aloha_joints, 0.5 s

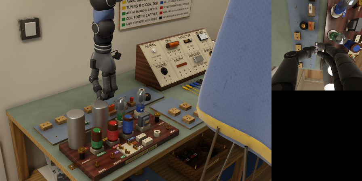R joints 98 12 -120 107 -61 -3 3, 659 50 139, 5 0 -100, -100 0 -5, 4, tips 0 -15 177, 15 12 178, -15 12 178. Torso joints 858. Base. Camera -166 665 670, 65 -62 -44, -68 -73 4
[1.719, 0.213, -2.091, 1.876, -1.066, -0.057, 0.051, 0.03, 0.000, -0.015, 0.177, 0.015, 0.012, 0.178, -0.015, 0.012, 0.178, 0.858, 0.000, 0.000, 0.000]

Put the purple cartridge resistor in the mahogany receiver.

[1.808, 0.089, -2.065, 2.192, -1.181, -0.313, 0.484, 0.00, 0.000, -0.009, 0.174, 0.015, 0.008, 0.176, -0.015, 0.007, 0.176, 0.858, 0.000, 0.000, 0.000]
